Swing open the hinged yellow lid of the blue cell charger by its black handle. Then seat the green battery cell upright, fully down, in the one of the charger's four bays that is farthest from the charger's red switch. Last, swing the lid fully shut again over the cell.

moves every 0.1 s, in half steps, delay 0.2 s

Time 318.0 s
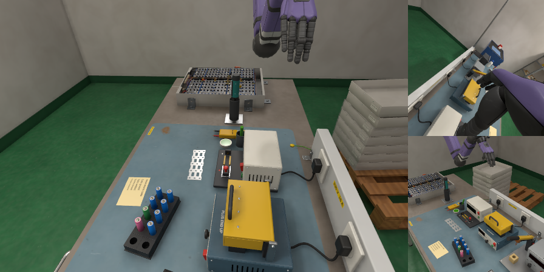C536 R558547405500600500485500401093t515490622i521603619m504605623r487605619l472601598e555564482

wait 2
Ri501500500r500493502l500498501
Ri502500500m501500500r500464501l501481507
Rm502500500r501441485l504457503
Ri502500500m502500500r503438464l509439482
Rr505459461l509450468
Rr503483471
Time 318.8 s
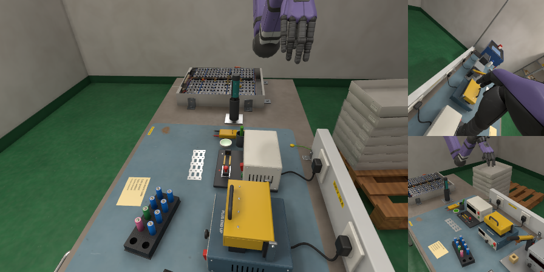C536 R558547405500600500485500401093t515490622i523603619m505605623r487573621l472583605e555564482

Rr501497489l503492483
Rr500499495l502498494
Rr500499497 B500496500
Rr500499497l501499498 B500485500
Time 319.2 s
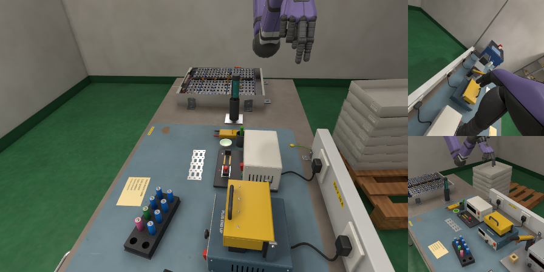C536 R558547405500600500484500401093t515490622i524603619m506605623r491532581l481533574e555564482

B500470500
B500456500
B500446499
B500440499
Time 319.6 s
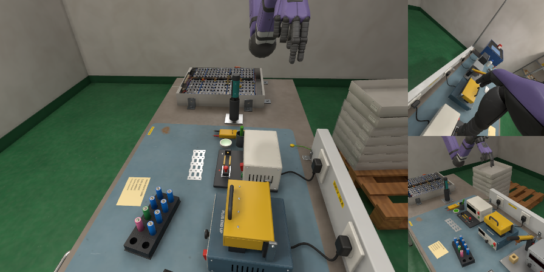C536 R552547406500600500484500401093t515490622i524603619m506605623r491532579l482532571e550564483

B500438500
B500441500
B500447500
B500457500
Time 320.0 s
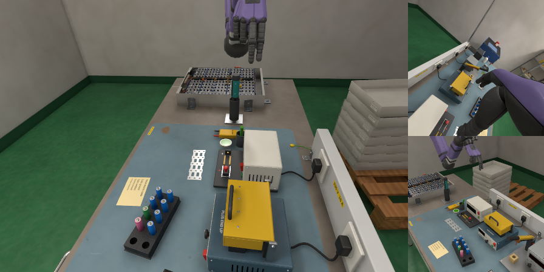C536 R528547410500600500484500401093t515490622i524603619m506605623r491532579l482532571e526564486

B500470500
B500486499
hold
hold
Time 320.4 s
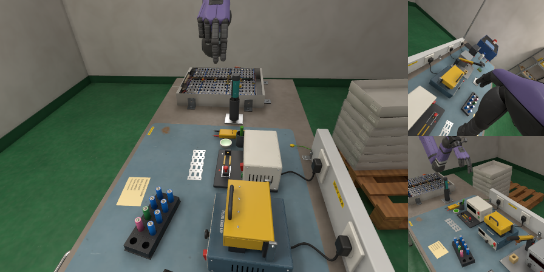C536 R509548413500600500484500401093t515490622i524603619m506605623r491532579l482532571e507564489

hold
hold
hold
R500506480496490507500t500506500i500495502m500494500
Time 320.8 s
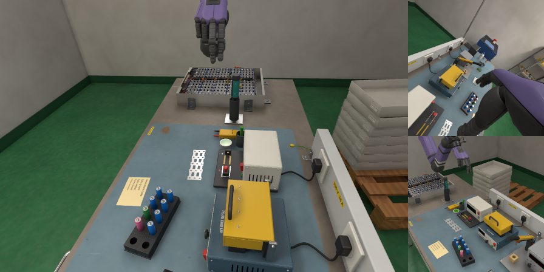C536 R509548413500600500484500401093t515490622i524603619m506605623r491532579l482532571e506564489

R502512462489480514500t500512500i500490503m500488500
R502516448481472521500t500512500m500488500
R502518445474468525500t500511500i500490502m500488500
R502518445473464527500t500512500i500488501m500488500
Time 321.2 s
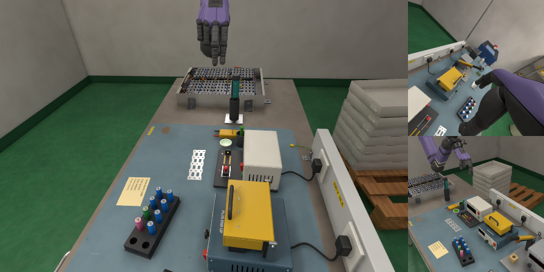C536 R508549408494600494494494400084t515498622i524597621m506597623r491532579l482532571e506565490

R502520451473462527500t500511500i500489501m500488500
R502518451470462527500t500508500i500486500m500488500
R499518450470462527500t500506500i500487500m500488500
R499518450470462524500t500505500i500488500m500488500
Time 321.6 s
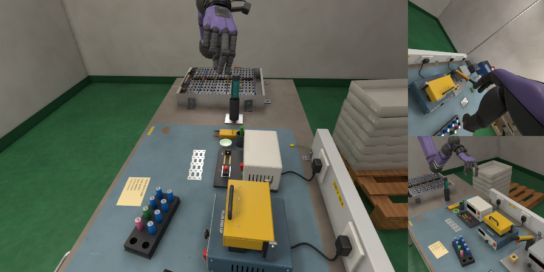C536 R508553395479594472522477405057t515511622i524584623m506583623r491532579l482532571e505567494

R501520449470462524500t500505500i500495500m500494500
R501522449470460521500t500507500i500496500m500495500
R499522445469460519500t500508500
R494520439469458517500t500504500i499500500m500499500
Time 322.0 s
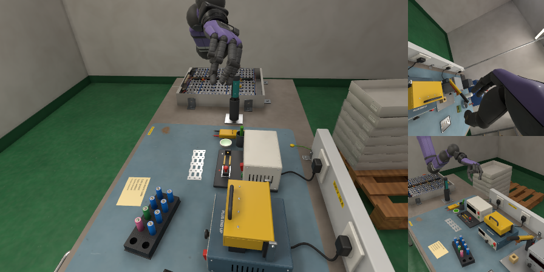C536 R508556385474583450548466419039t515517622i524571623m506571623r491532579l482532571e502569498

R496524436469458511500t500507498i499494499m500495498r500499498l501500499
R494524428472458505500t500503500i500499500m501500500r500500499l500501500
R494526425475460500500t500507498i500497500m500497499r500499498l500500499
R492518435483470494500t501513496i500495499m500495498r500499496l501500497
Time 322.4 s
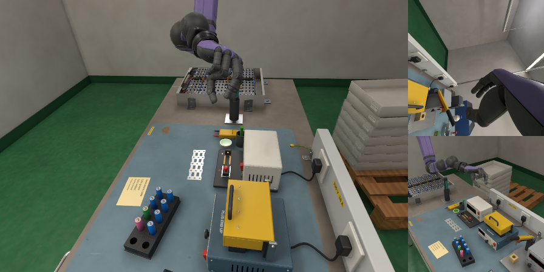C536 R508560370486565425575458449027t515525622i523568623m506567622r491531578l482532570e497567495

R493514453493480493500t500499500i500501500m500502500r500500501l500500501
R497508475497490494500i500503500r500500501
R499502487l500501502
Rl501501501
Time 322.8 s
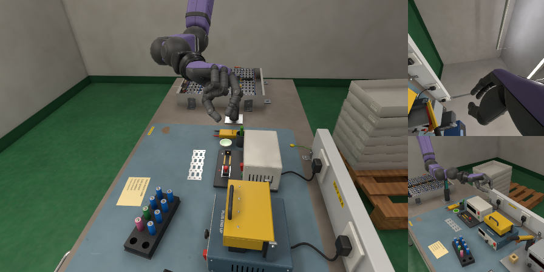C536 R507564358503557418582451469019t516532620i523566622m506566622r491531577l482532569e489558483

hold
hold
Rl500500501
R500502500
R500506500e500506500
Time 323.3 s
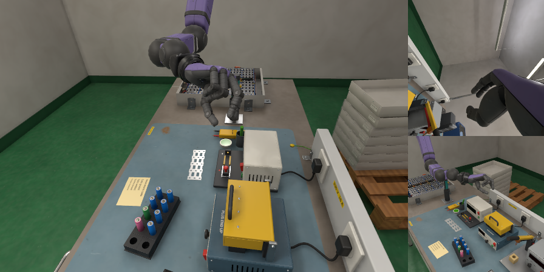C536 R507564357504557418581450470028t515526622i523569623m506569622r491531578l482533570e489557482

R500516500e500516500
R500530500e500530500
R500540500e500540500
R501550501e500544500
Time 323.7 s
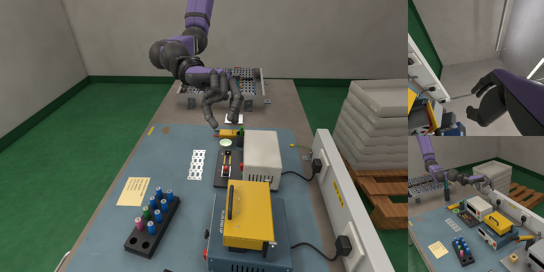C536 R507566357504557418581451470028t515526622i523569623m506569622r491531578l482532571e489559482

R500552500e500542500
R500548500e500542500
R500544500e500542500
R500540500e500542500
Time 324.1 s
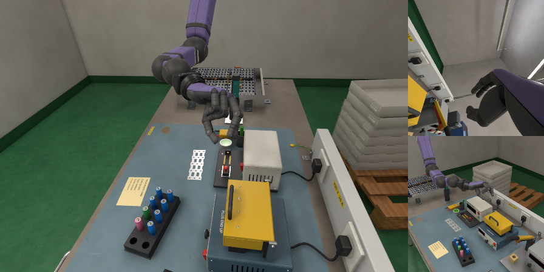C536 R507577357504557418581451470028t515526622i523569623m506569622r491531578l482532571e489567482

R500542500e500542500
R500542500e499542499
R500540500e499542499
R500540500e499542499
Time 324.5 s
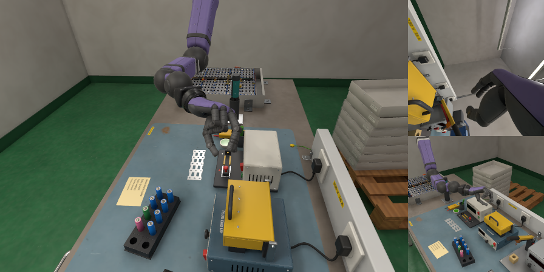C536 R507586357504557418581451470028t515526622i523569623m506569622r491531578l482532571e489576482

R500540500e500542500
R500542500e500542500
R500544500e500542500
R500540500e499542499
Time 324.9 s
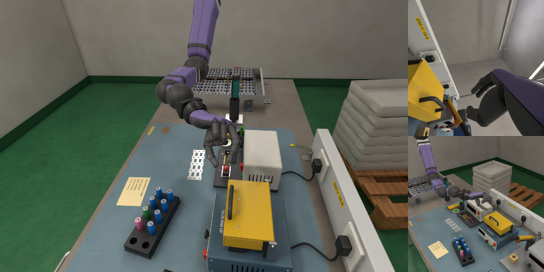C536 R507594357504557418581450470028t515526622i523569623m506569622r491531578l482532571e489585482

R500542500e500542500
R500540500e499542499
R500538500e499542499
R500530500e499542499
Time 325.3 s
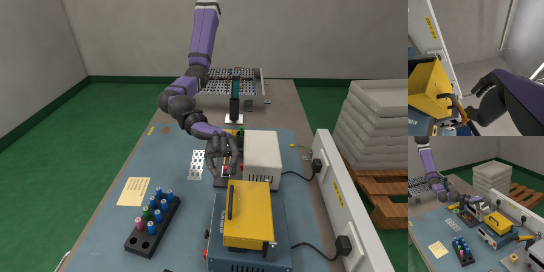C536 R507603357504557418581451470028t515526622i523569623m506569622r491531578l482532571e489594482

R500520500e499530499
hold
hold
hold
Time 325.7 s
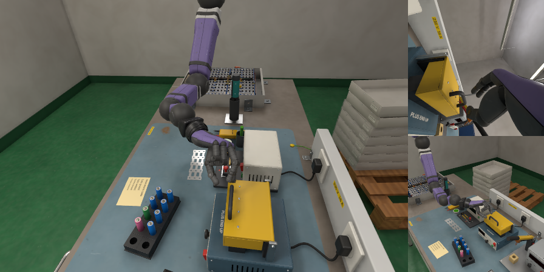C536 R507609357504557418581451470028t515526622i523569623m506569622r491531578l482532571e489602482

hold
hold
R506512492
R511522483
R517528478
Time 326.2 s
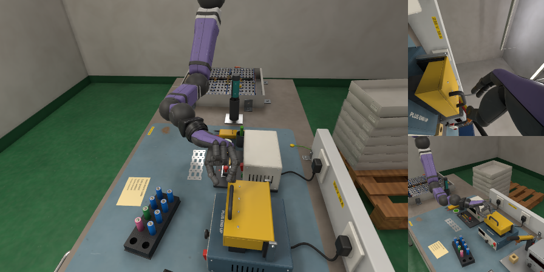C536 R507609357504557418581450470028t515526622i523569623m506569622r491531578l482532571e489602482

R514528475
R512526477
R509520480
R506510489
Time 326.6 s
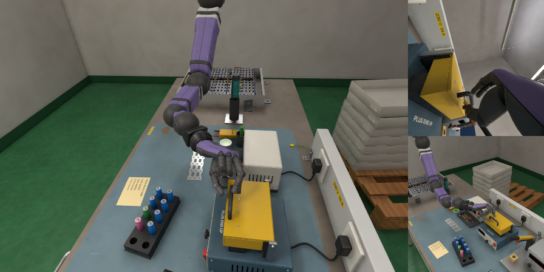C536 R511615352504557418581450470028t515526622i523569623m506569622r491531578l482532571e490600479

hold
hold
hold
Rt500503500i500498500m500497500
Rt500504500i500497500m500496500
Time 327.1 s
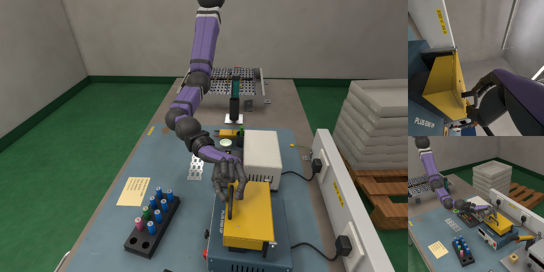C536 R512616350504557418581450470028t515526622i523569623m506569622r491531578l482532571e490598477

hold
Rt500504500i500497500m500496500
Ri500497500m500496500
Rt500503500i500497500
Rt500503500i500497500m500496500
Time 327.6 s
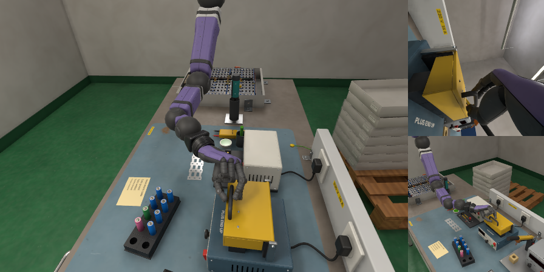C536 R512616350504557418581450470021t515530622i523566623m506565622r491531578l482532571e490599477

Rt500503500i500497500m500498500
Rt499503500i500497499m500501500
Rt499503500i500497499
Rt500503500i500497499
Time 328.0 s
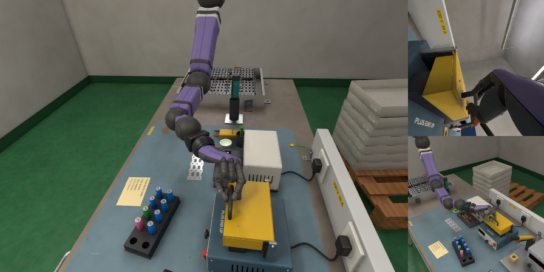C536 R512616350504557418581450470015t516533622i523563623m506562623r491531578l482532571e490599477

R500502500t500503500i500500501
Rt500503500
hold
Ri500498499
Ri500496499
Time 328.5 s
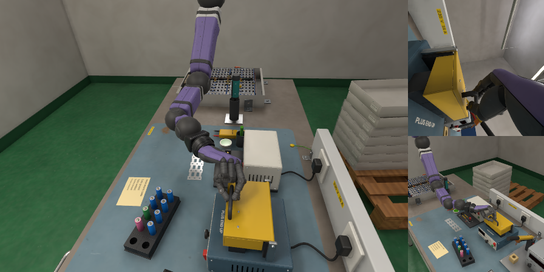C536 R512617350504557418581450470009t515537622i524560622m506564623r491531578l482532571e490599477

Rt501505498i500498499m500497499r500500499l501500500
Rt502514494i499495499m499492497r500499496l501499497
Rt503523489i498491498m499487495l502499496
Rt503523488i498490497m499487494r500499496
R501496501500500503500t503523488i498490497m499485494r500499496l502500496
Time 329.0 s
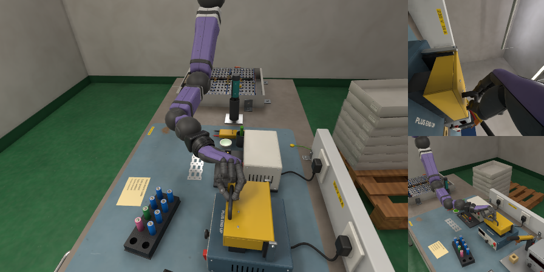C536 R512617350504557418581450470004t516541621i523557621m506563622r491531578l482532570e490599477

R504486499503500514500t502522489r500499496l501499496
R510474499504500524500t502518491i499494498m500489496r500499496
R517464497504500533500t501519491r500499496l501499496
R520464497505500537500t501517492i500497499m501491496r500499496l501500496
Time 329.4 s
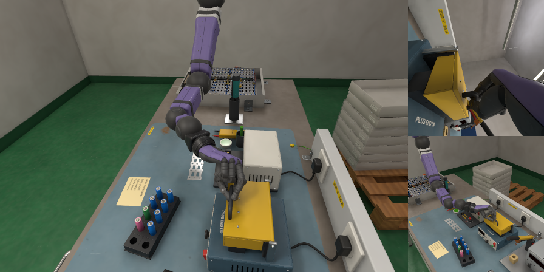C536 R512616350501558418583454469000t516542621i522553621m505560622r492530573l483531564e491599477

R523468497507500538500t500515494i500498500m500492497r500499496
R527468496508500540500t500513494i500499499m500493497r500499496l500500498
R530470496508500540500t499511495i500499500m499494498r500500496l500500498
R531472495507500538500t499510496i500499500m500495498
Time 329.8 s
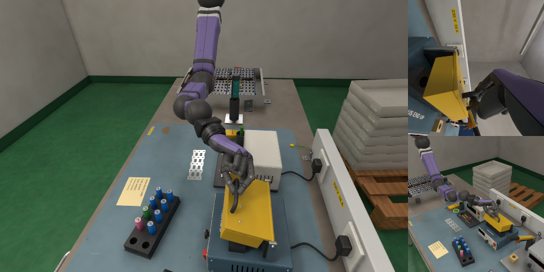C536 R515610350487559420592478468001t516541621i523554621m506561622r492528569l484530560e495598475

R531478495507500538500t499509496i501500500r500500497l500501499
R535480493507500538500i500501500r500500497
R537482492505500540500
R537486492505500540500t499508497m499495498r500501498
